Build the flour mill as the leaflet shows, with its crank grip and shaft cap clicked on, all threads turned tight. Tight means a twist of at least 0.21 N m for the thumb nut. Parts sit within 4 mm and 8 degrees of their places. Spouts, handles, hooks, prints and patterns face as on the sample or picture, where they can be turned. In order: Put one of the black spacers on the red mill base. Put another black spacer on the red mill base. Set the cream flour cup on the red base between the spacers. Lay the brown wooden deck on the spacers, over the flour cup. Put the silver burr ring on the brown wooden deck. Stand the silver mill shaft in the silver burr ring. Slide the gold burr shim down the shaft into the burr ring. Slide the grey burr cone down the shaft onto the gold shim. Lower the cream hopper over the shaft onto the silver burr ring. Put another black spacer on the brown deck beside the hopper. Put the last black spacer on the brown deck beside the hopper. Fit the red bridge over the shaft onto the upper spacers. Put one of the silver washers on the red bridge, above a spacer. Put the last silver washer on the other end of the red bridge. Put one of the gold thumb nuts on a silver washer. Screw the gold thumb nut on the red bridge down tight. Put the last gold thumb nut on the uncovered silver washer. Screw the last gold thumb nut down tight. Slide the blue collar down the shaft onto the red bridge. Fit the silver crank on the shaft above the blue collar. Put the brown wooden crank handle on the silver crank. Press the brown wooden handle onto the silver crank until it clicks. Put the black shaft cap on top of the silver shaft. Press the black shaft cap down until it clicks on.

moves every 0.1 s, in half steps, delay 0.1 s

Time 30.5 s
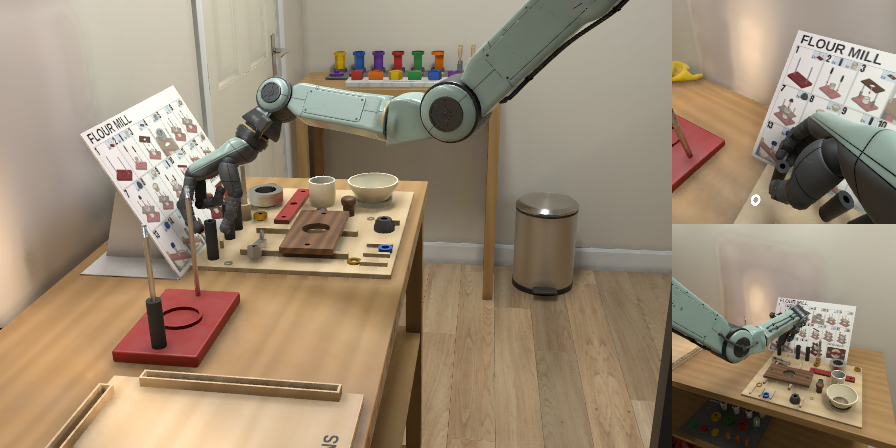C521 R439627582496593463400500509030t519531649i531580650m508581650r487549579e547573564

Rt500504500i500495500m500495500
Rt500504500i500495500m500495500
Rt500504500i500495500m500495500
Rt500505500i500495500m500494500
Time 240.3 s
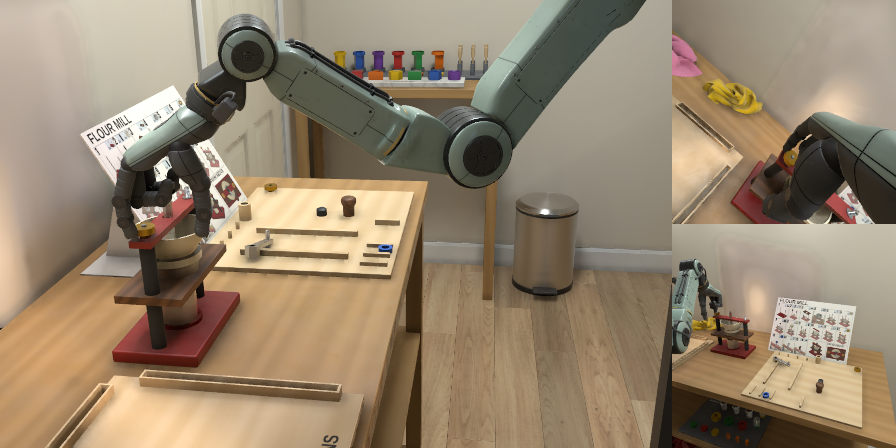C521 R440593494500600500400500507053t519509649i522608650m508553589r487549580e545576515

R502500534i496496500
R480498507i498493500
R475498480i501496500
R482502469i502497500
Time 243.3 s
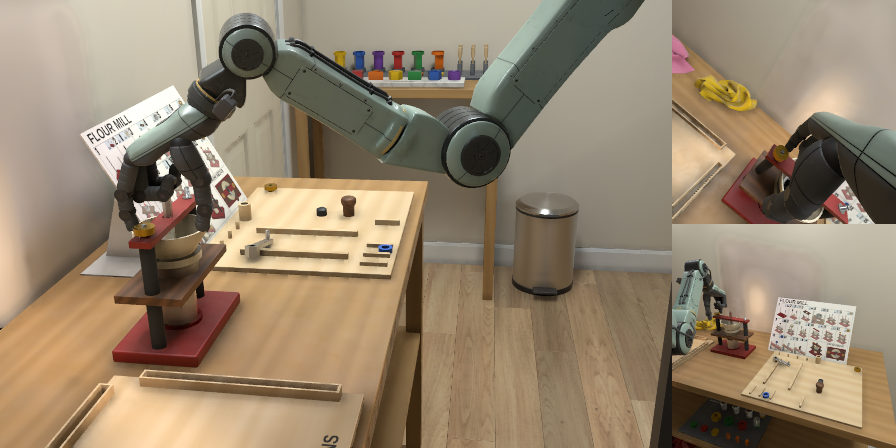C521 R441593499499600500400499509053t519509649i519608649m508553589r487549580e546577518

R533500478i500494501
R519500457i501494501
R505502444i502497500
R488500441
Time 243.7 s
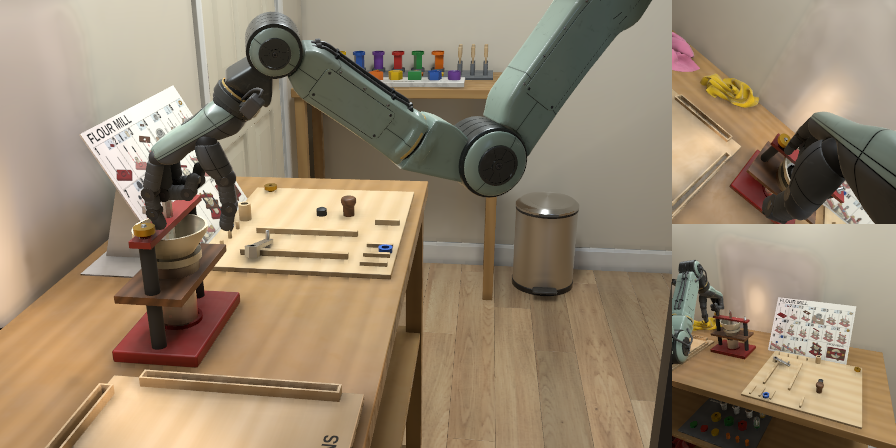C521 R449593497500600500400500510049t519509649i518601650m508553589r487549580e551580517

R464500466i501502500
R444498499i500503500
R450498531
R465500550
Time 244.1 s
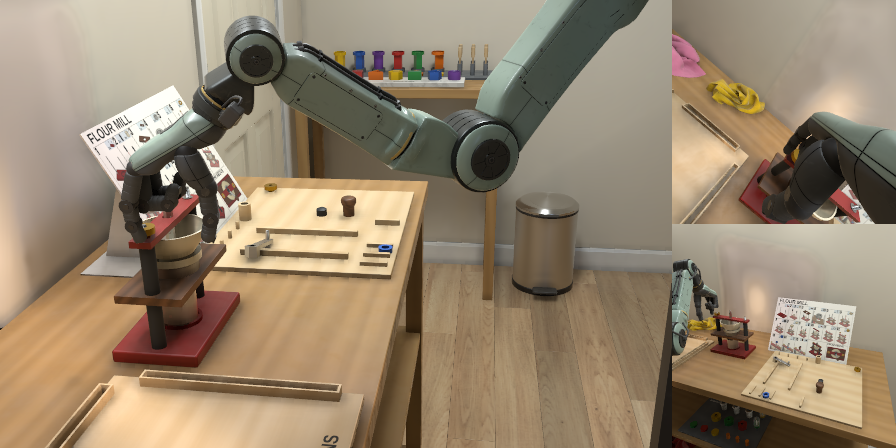C521 R442593489500600500400500509050t519509649i520602650m508553589r487549580e545575513

R482500535
R497498512
R502498500
hold
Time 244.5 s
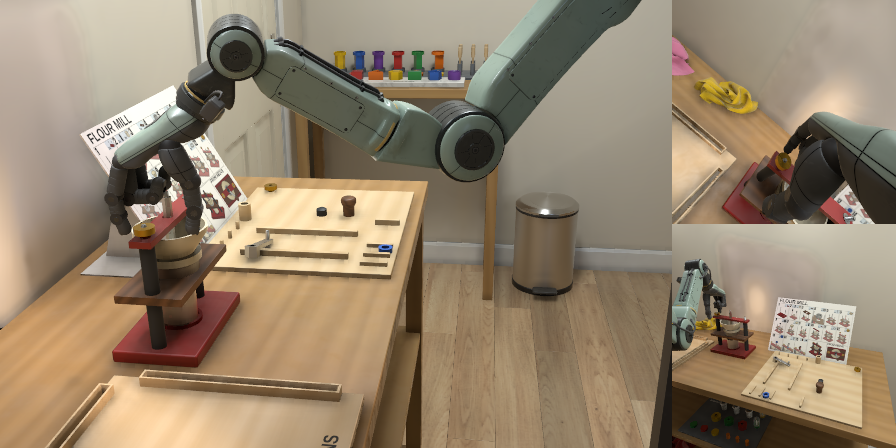C521 R437593496500600500400500509050t519509649i520603650m508553589r487549580e542574516

hold
hold
hold
hold
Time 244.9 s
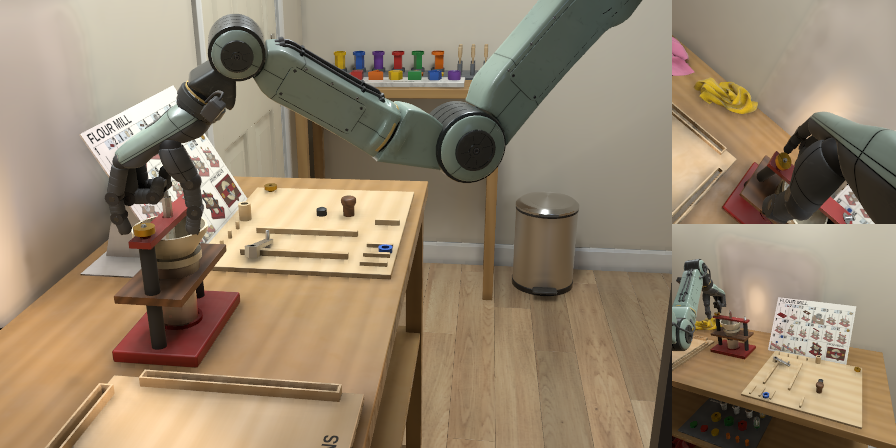C521 R437593496500600500400500509050t519509649i520603650m508553589r487549580e543574516

hold
R498502500500490500500t501504497i500497498
R496504500500478500500t501508490i500494492
R494504502500470500500t502511483i501491487
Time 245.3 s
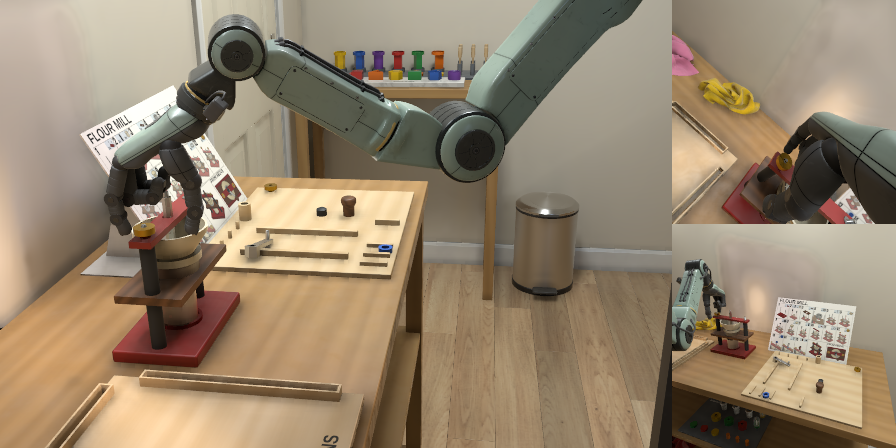C521 R437594496500600500400500503046t520512647i520601649m508553589r487549580e542574517

R494504502500466500500t502509484i502491484
R494506502500464500500t502508490i502491489
R494506502498464500500i500498498
R494504500498466500500t500508498i499499503m500500499r500500499
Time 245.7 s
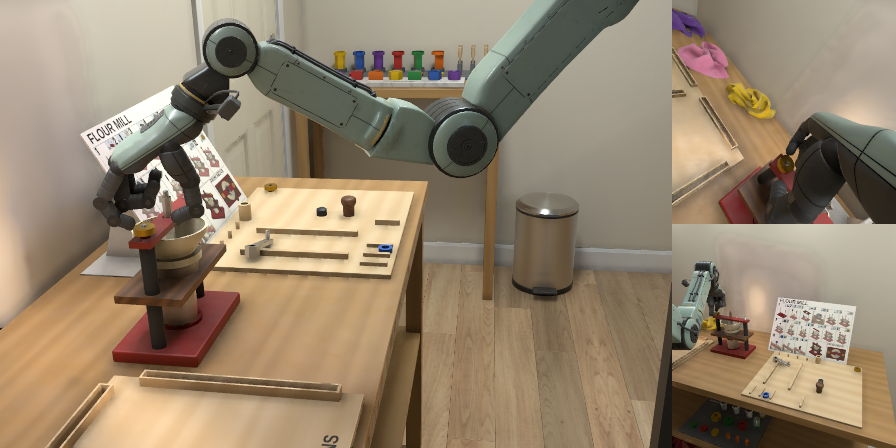C521 R435595496500600501403500477027t523524629i522588632m508553589r487549580e541573520

R494504502500466500500t499498499i500501498m500500501r500499500
R494506500500466500500t500499500i501498496m500500501
R494506502498466500500t500500501r500500501
R494504502498466500500t500502500i500496499
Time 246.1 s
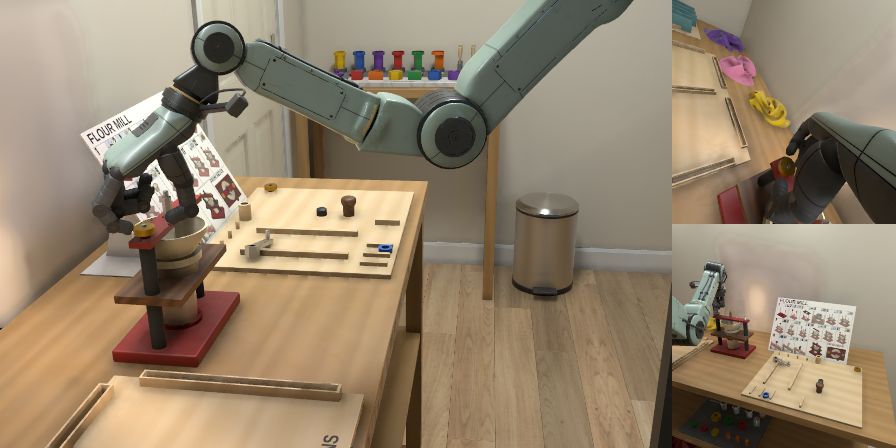C521 R434596496500600501412500452025t522526629i522588630m508553590r487548580e538571524

R494504502500466500500t500503499i500495499m500500499r500500499
R494506500500464500500t501508497i502490497m500499496r500500496
R494506500498464500500t500499500i500500501m500499500r500500499
R494506500498466500500t500498501m500500501r500500501
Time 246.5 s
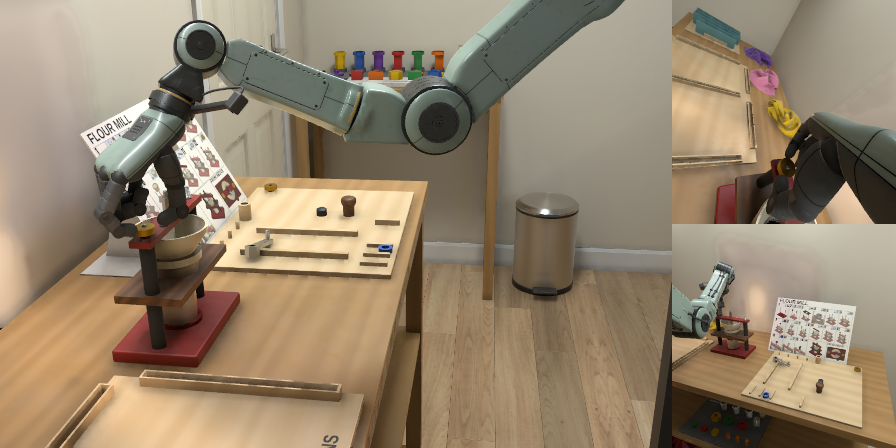C521 R432597496500600500429500430015t523532627i523580628m508552587r487548577e533566527

R494504502500468500500
R494504502500470500500
R496504500500474500500r500500501
R498502500500486500500
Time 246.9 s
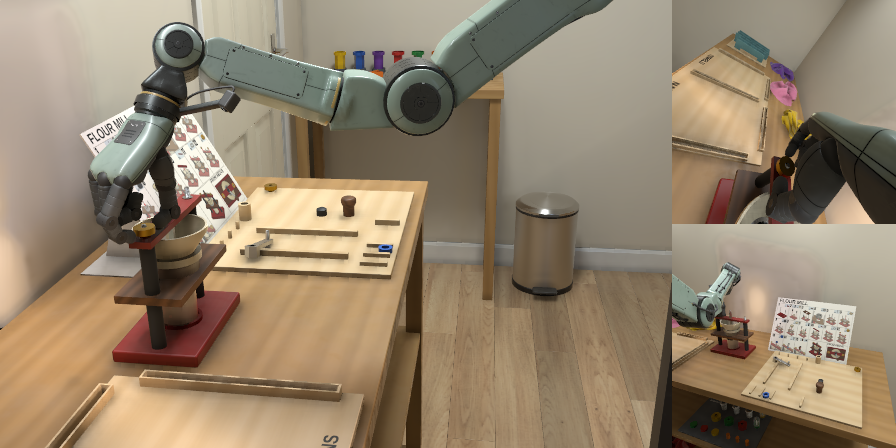C521 R431599497500600500448500415021t522528629i523584631m508552589r487548579e527560529

R500500500500496500500
hold
hold
Rt500503500i500496500
Rt500507500i501493500
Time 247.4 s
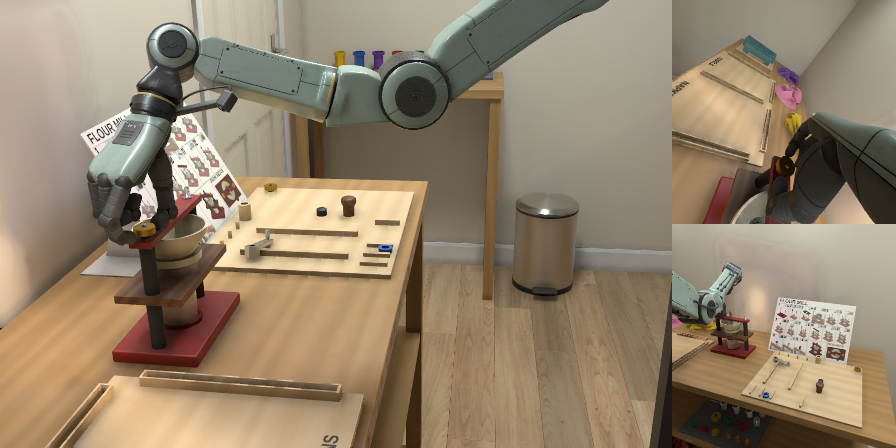C521 R431599497500600500452500413021t522528629i523584631m508552589r487548580e526558529

Rt500510500i501490500
Rt500509500i501495500
Rt500496500i500499500
R500500500t501503497i502492496m500500498r500500498
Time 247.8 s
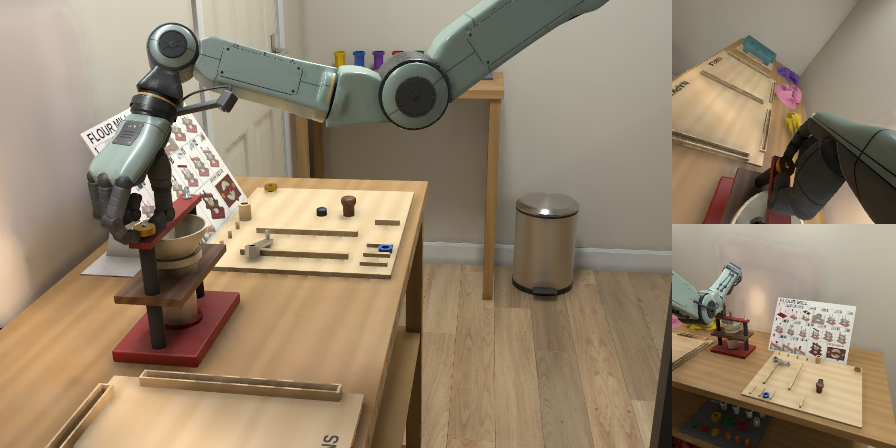C521 R431599497500600500451500413011t522534630i523577632m508552589r487548580e526558529

Rt502513493i503483491m500500496r500500496
Rt502520490i504479487
R502498502500506500500t502519491i504481489m500500496r500500496
R502496502500516500500t502522491i504478489m500500496r500500497
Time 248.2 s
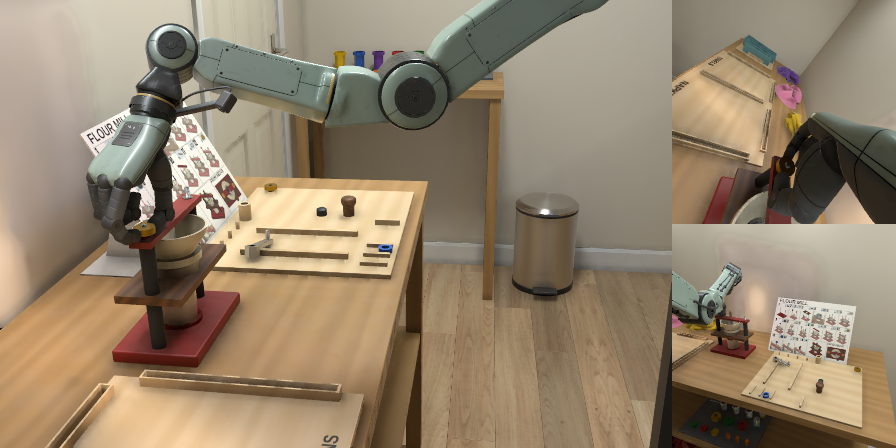C521 R431599497500600500451500413010t523534628i524575630m508552586r487548576e526558529

R502496500500526500500t502521491m500500496r500500497
R504496500500538500500t504520491m500500496r500501497
R502498502500546502500m500500496r500501497
R502498502500548500500
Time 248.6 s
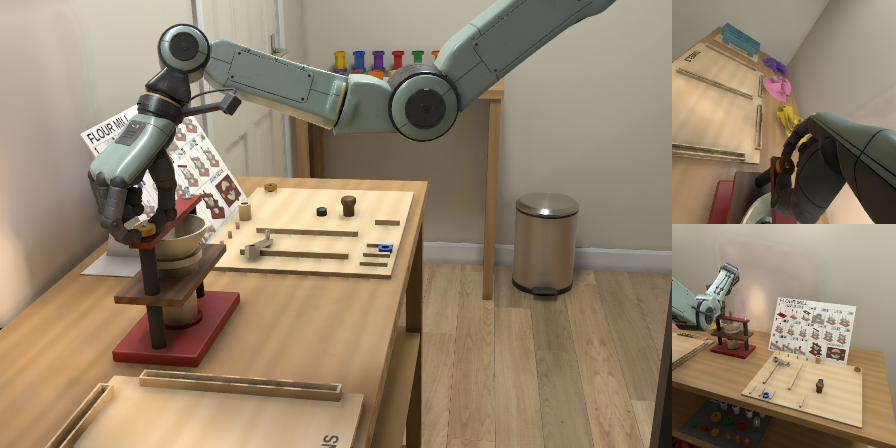C521 R431599497500600500435500424009t520536628i527575631m508553581r487549572e530563528

R502498500500548500500i501479488m500501497r500501497
R502500500500548500500t505519491i501479489
R502498500502548500500t505518491i502480489m500501498r500501498
R502498502502548500500r500502498
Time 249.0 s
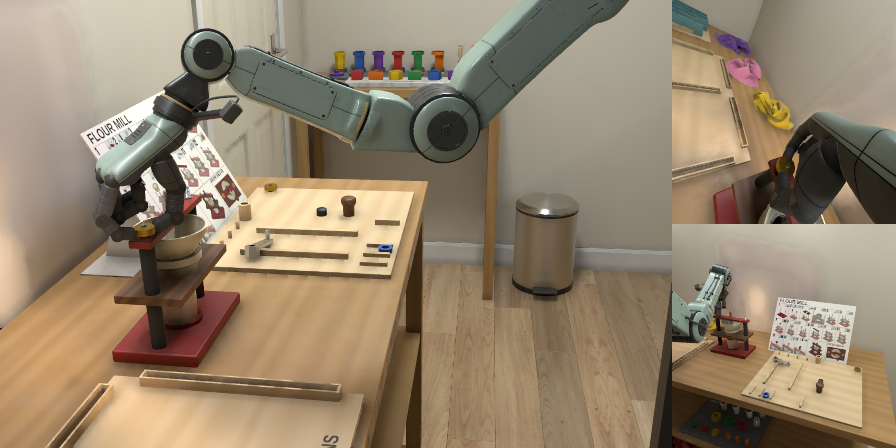C521 R431599497500600499412500453010t522535629i523575631m508553577r487550569e537570525

R502498500500542500500
R502500500500532500500
R502498498502520500500
R502498498502508500500
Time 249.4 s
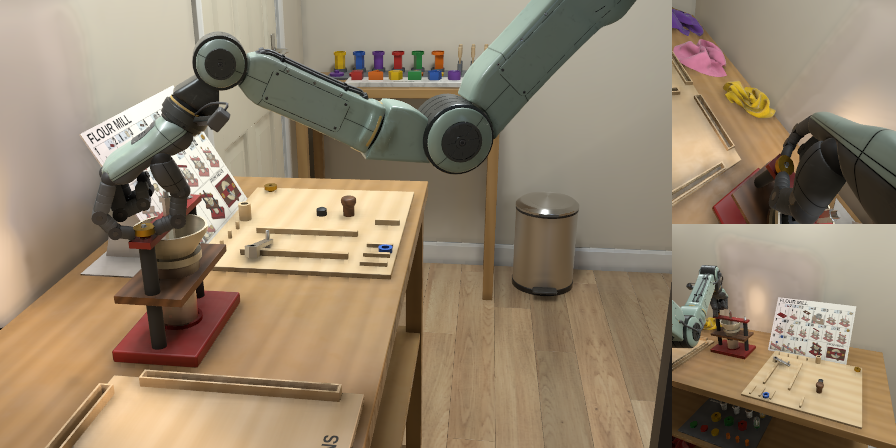C521 R431599498500600499402500482010t522535628i528575631m508554576r486552567e540572521

hold
hold
Rt503509496i499489495
Rt499500500i500499500
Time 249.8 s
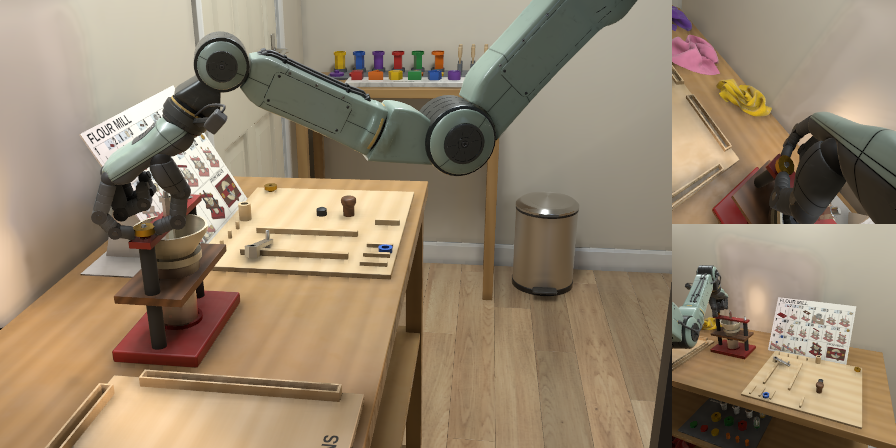C521 R432599498500600500401500486010t522535628i528575631m508554576r486552567e540573520

Rt500499500i501500500
Ri501500500
Rt501499499i500500499
R500500500t501499499i500500499
Rt501494501i500504499m500500501r500500501
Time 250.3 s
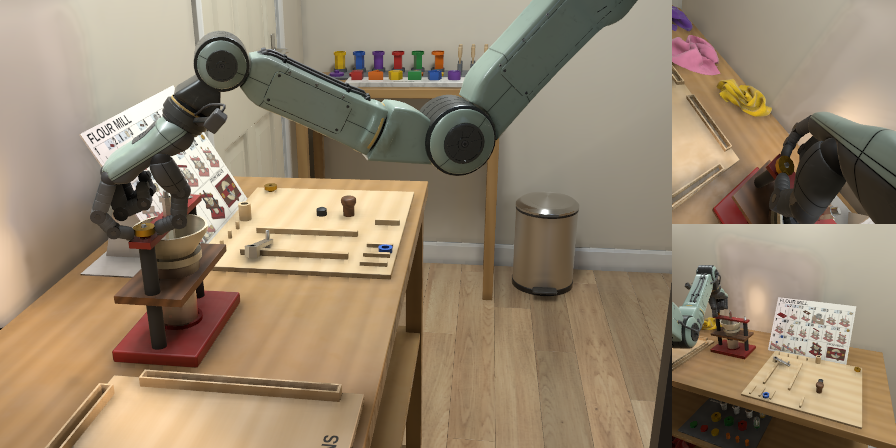C521 R432599497500600500401500486013t521534629i528577632m508554576r486552567e540572520

Rt501491501i498509499m500499506r500498505
R500500500t501493500i496508499m500498509r500498506
Rt500499499i496503500m500498509r500499506
R500500500500488500500t500503499i497499500m500500507r500499506
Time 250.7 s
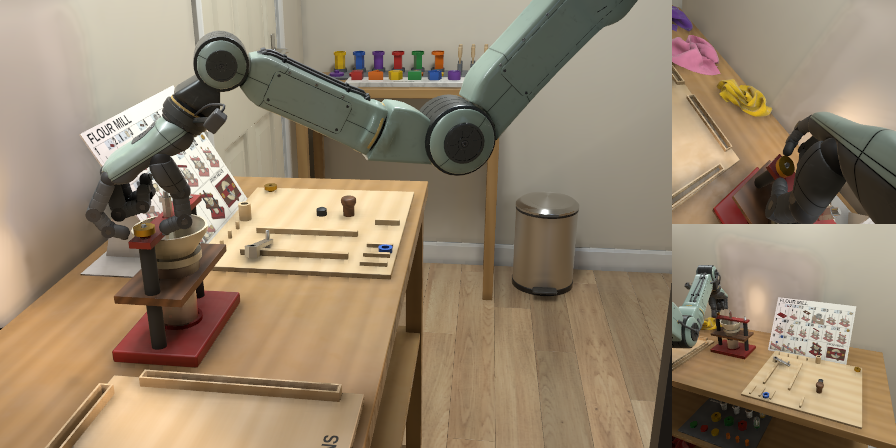C521 R432599497500600500401500486024t522525629i526585630m508552582r487550571e540572520

R500500500500468500500t500503500i498499500r500499506
R498500500500450500500m500501503r500499504
R498500500500436500500r500499502
R498500500498430500500
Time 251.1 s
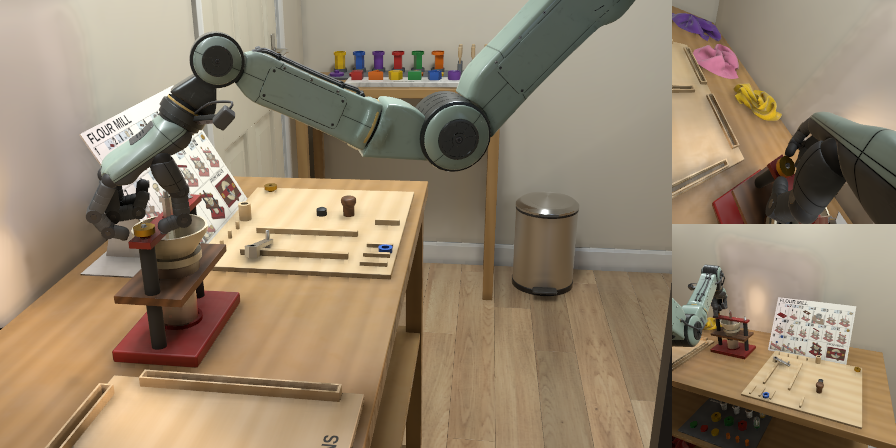C521 R431599497500600501407500464021t522528629i523585630m508552589r487549579e538571523

R498498500498428500500r500500501
R500498500500428500500
R500498498500432500500
R500498498498438498500
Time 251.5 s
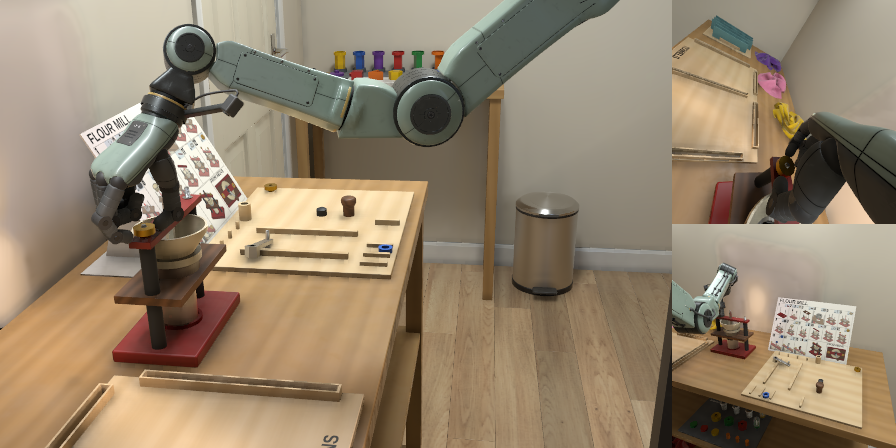C521 R431599497499600501439500421021t522528629i523585630m508553590r487549580e529562528

R500498500498446498500
R500498500498466500500
hold
hold
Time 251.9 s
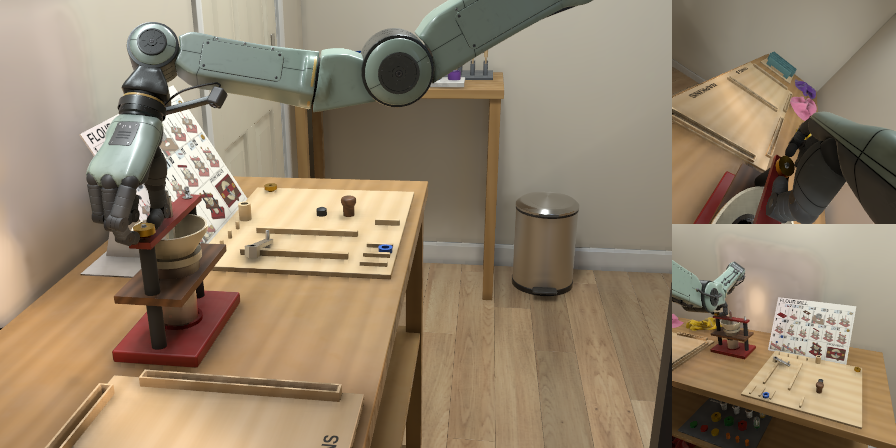C521 R431599496500600500474500404021t522528629i523585630m508553590r487549580e520549530

hold
Rt500501500i500499500
Rt500504500i500496500
Rt500508500i501492500
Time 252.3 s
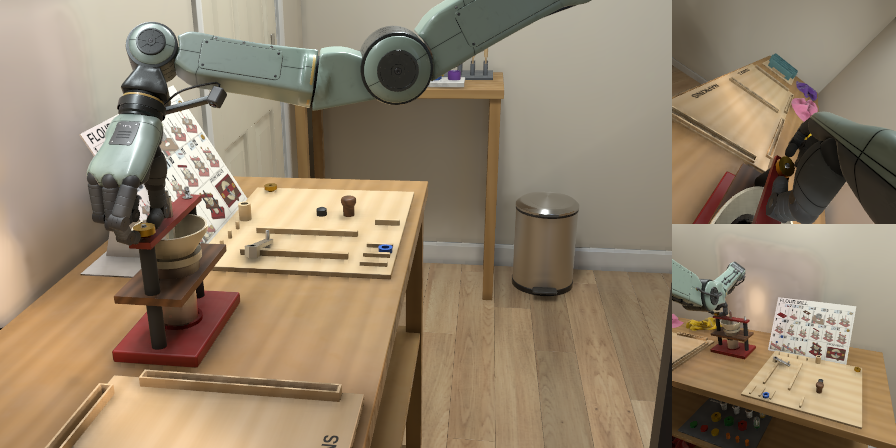C521 R431599496500600500474499403020t522529629i523584630m508553590r487549580e520549530

Rt500510500i501490500
Rt500499499i500499499
Rt501504497i501496497m500500497r500500498
Rt502513493i503487492m500499496r500500496
